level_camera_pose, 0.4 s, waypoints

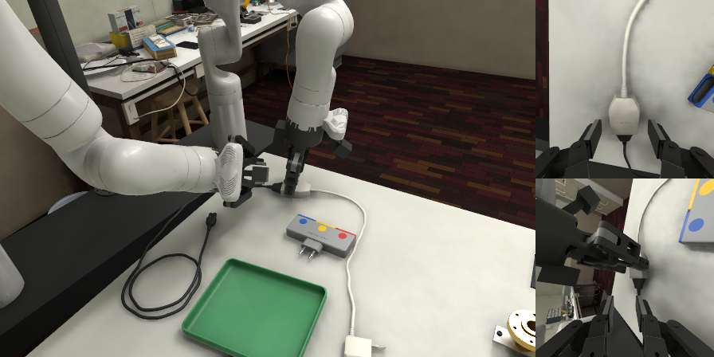R -56 433 626, 51 54 67, -13 82 -56, 30. L 20 478 663, -20 98 5, -23 0 -97, 62. Camera 518, -4 58 81, 100 7 0
R486608406551554567487582444030 L505620416480598505477500403062

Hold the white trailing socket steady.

L504622416480598505477500403062
